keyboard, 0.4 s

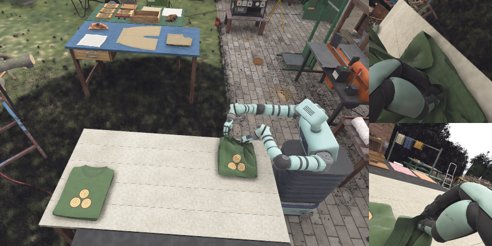R 351 1216 1041, -2 81 -58, -69 -43 -59, 0, tips 15 36 103, 18 48 106, 5 45 105. L 500 1346 1065, -1 100 0, 100 1 0, 0, tips 13 -40 101, 19 -47 105, 5 -45 104. Base. Camera 1372, 3 73 68, 100 -4 0

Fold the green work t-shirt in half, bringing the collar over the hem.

R> f1 w1 k1 L> d1 r4 index 0 1 0
